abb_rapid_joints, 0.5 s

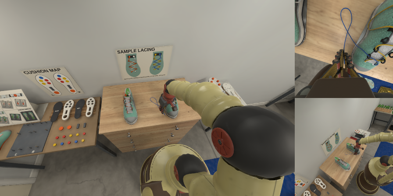R joints 2 -31 63 101 5 44 -26, 416 11 1015, 6 6 -100, 35 -93 -3, 2. Torso joints 248. Camera 42 187 1729, 57 -9 -82, -16 -99 1
MoveAbsJ [1.7,-31.4,62.9,100.8,5.1,44.3,-26.0], vmax, fine, tool0;
g_MoveTo 2.2;
Set_torso [248.0];

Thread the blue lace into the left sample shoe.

MoveAbsJ [8.3,-36.1,62.2,101.0,14.1,45.6,-74.9], vmax, fine, tool0;
g_MoveTo 0.0;
